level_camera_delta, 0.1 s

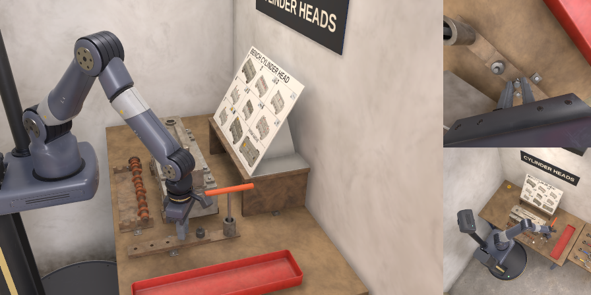R -119 775 888, 0 100 0, -24 0 -97, 18. Base. Camera 793, -1 49 87, 100 1 0

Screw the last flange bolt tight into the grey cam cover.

R499500500500500500482
